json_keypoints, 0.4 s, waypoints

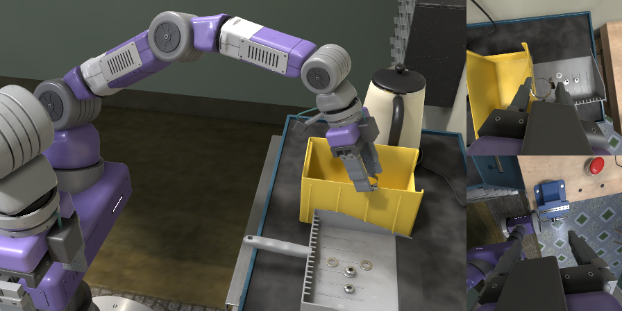R 324 -400 298, 0 0 -100, 0 -100 0, 94. L 690 67 167, 44 -13 -89, -31 -95 -2, 49. Camera 613 -734 779, -18 79 -59, 98 21 -1
{"right": {"points": [324.2, -400.4, 418.0, 324.2, -343.3, 298.1, 324.2, -457.3, 298.0]}, "left": {"points": [636.8, 82.5, 273.4, 679.0, 34.2, 166.3, 700.8, 100.1, 167.6]}}

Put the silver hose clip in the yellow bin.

{"right": {"points": [324.4, -400.3, 418.0, 324.4, -343.3, 298.0, 324.4, -457.3, 298.0]}, "left": {"points": [667.2, 151.5, 251.2, 725.5, 110.8, 148.9, 736.4, 176.5, 150.7]}}
